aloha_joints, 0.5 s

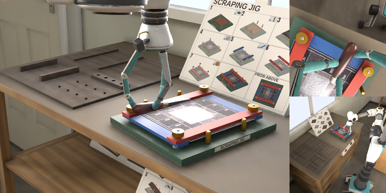R joints 58 98 -64 133 88 -82 -30, 360 -463 89, 0 0 -100, 40 92 0, 44, tips 0 -3 196, 36 23 199, -33 23 199. Torso joints 373. Base. Camera -529 -984 508, 80 49 -36, 52 -85 0
[1.009, 1.703, -1.119, 2.321, 1.527, -1.422, -0.518, 0.25, 0.000, -0.003, 0.196, 0.036, 0.023, 0.199, -0.033, 0.023, 0.199, 0.373, 0.000, 0.000, 0.000]

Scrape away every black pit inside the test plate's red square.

[0.989, 1.568, -1.097, 2.112, 1.493, -1.463, -0.586, 0.25, 0.000, 0.021, 0.185, 0.030, 0.002, 0.196, -0.034, 0.005, 0.197, 0.373, 0.000, 0.000, 0.000]
